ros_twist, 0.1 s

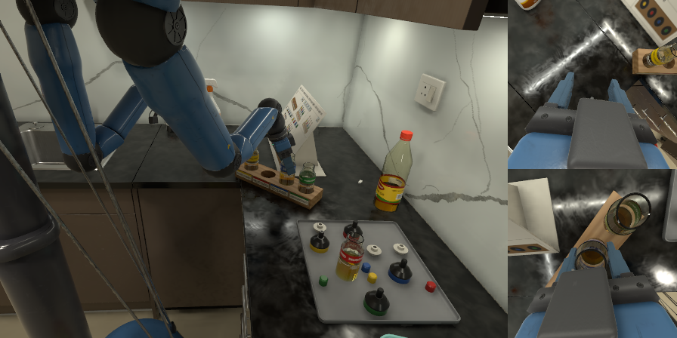R 639 -66 102, 31 -22 -93, -57 -82 1, 53. L 482 309 185, 61 0 -79, 0 -100 0, 66. Base. Camera -138 -650 616, 63 61 -48, 71 -70 5

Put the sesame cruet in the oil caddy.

right_twist: {linear: {x: -0.008, y: 0.005, z: -0.038}, angular: {x: 0.00, y: 0.00, z: 0.00}}
right_gripper: {position: 0.047}
left_twist: {linear: {x: 0.000, y: 0.000, z: 0.000}, angular: {x: 0.00, y: 0.00, z: 0.00}}
left_gripper: {position: 0.066}
cmd_vel: {linear: {x: 0.000, y: 0.000}, angular: {z: 0.00}}
